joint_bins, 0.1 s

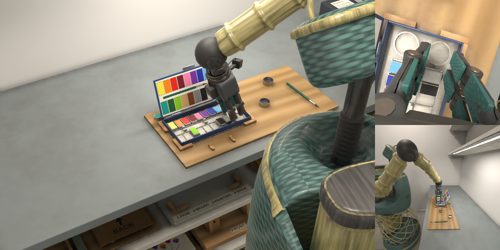R joints 135 7 52 115 -62 -69 -22, 580 42 816, 10 -33 -94, -96 -27 -1, 32. Torso joints 417. Camera -638 466 1827, 75 -18 -64, -23 -97 -1

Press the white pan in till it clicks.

128 128 128 128 128 128 128 73 128
